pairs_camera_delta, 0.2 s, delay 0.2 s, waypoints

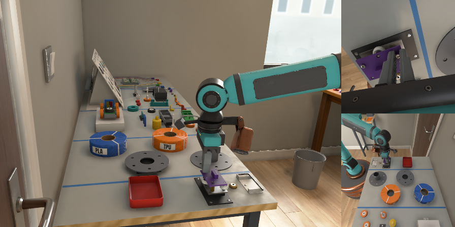R 105 160 882, -4 94 33, -9 -33 94, 7. Base. Camera 494, 4 -95 -32

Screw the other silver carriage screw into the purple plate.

position x=+0 y=+0 z=+0 rotation rx=+1.4 ry=-35.9 rz=-12.4 grip=+7 | base forward=+0 left=+0 turn_left=+0.0
